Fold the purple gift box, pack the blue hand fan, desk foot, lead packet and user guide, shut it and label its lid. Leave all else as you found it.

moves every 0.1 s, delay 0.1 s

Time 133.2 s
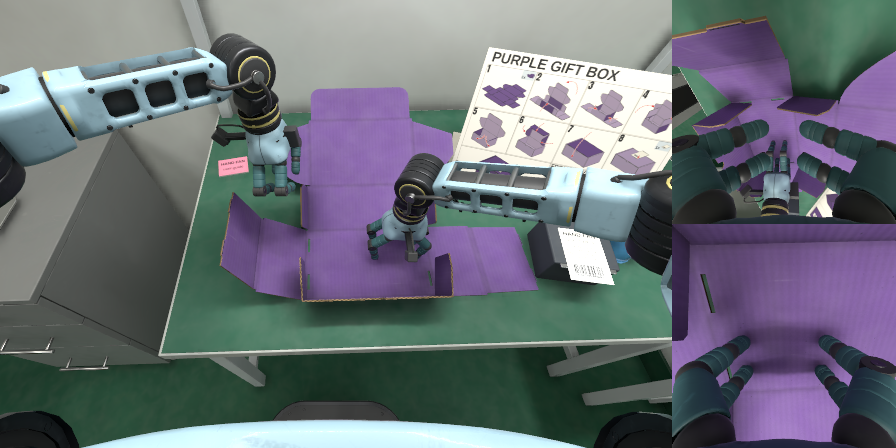C558 R529659332496600500400496499070t519458629i519543629m481543629r481457629e588573292 L474620344513599492517506598026t519521609i519479609m481479609r481521609e412554297 E500557

L507511514510544503500
Rt500501501 L507512514510544504500
Rr500504501 L507512514510544504500
L506512514511544505500
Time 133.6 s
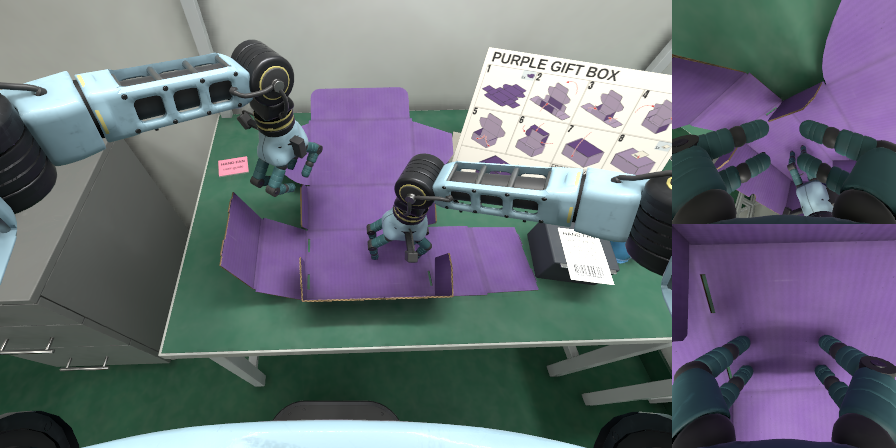C558 R529659332496600500400496499070t519458629i519543629m481543629r481457629e588573292 L476624349507600498563497577026t519521609i519479609m481479609r481521609e417556299 E500557

L507512514511544506500
L507512514512544507500
L507512514512543508500
Rr500505501 L506510511510536507500
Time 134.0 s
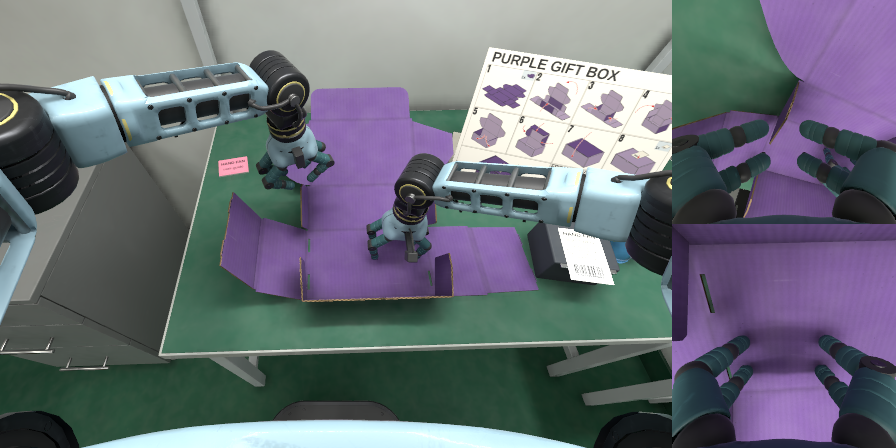C558 R529659332496600500400496499070t519457629i519543629m481543629r481456629e588573292 L478628353502600506591495541026t519521609i519479609m481479609r481521609e422557300 E500557

Rt499501501 L504506507506522504500
hold
Rt499500501
L500500500
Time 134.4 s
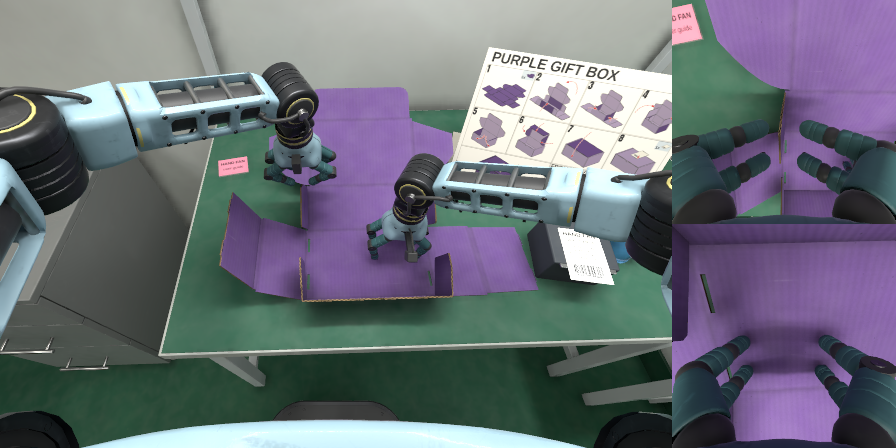C558 R529659332496600500400496499070t519458629i519543629m481543629r481456629e588573292 L480631357499599516600500505026t519521609i519479609m481479609r481521609e424558300 E500557

Rr500505500
hold
hold
Rr500505500 L499500500
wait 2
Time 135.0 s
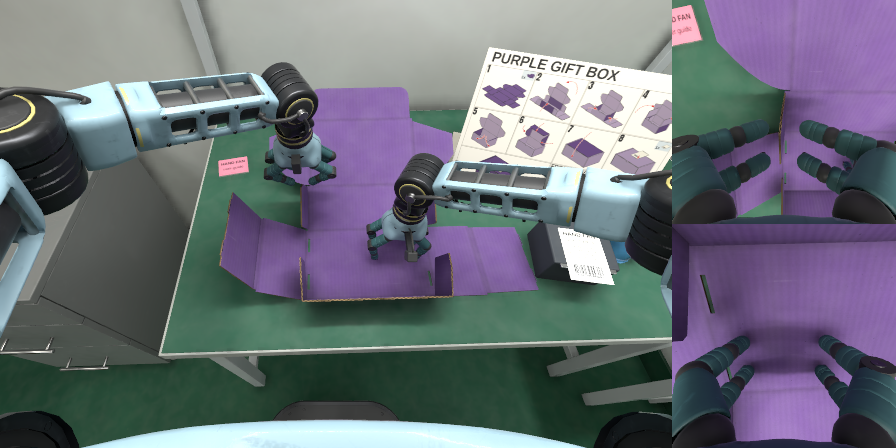C558 R529659332496600500400496499070t518457630i519543629m481543629r481458629e588573292 L480631357500599516600500504026t519521609i519479609m481479609r481521609e424558300 E500557

Rt501500500
Rt501500500r500503500
Rr500502500
hold
Rt500500501r500501501 L500503500t500496500i500505499m500504500r500495500
L500518503
Rr500501501 L500535505t500496500i500505500m500505500r500495500
